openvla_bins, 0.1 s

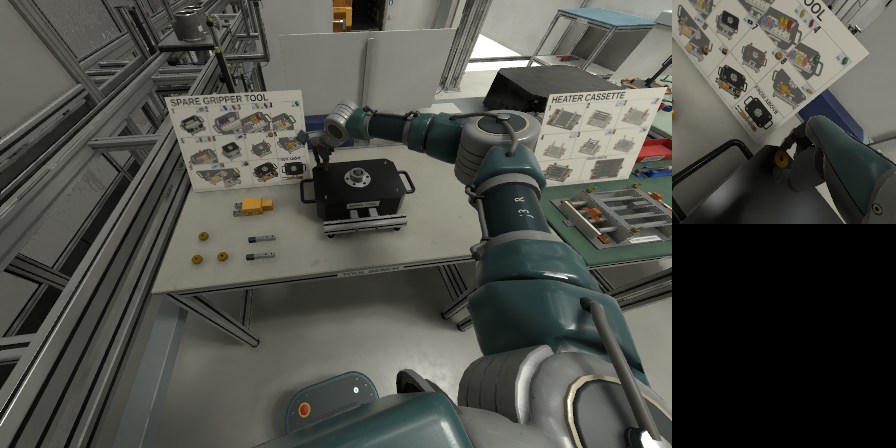R -47 -196 743, -1 61 79, -47 -70 53, 10, tips 12 29 124, 18 64 126, 6 45 69, -10 41 62, -21 40 55. Base. Head -17 52. Camera 1422, 0 -61 -79

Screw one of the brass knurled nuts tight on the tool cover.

128 128 128 128 128 128 0 125 117 131 126 138 131 128 128 128 128 128 128 128 128 128 128 128 128 128 128
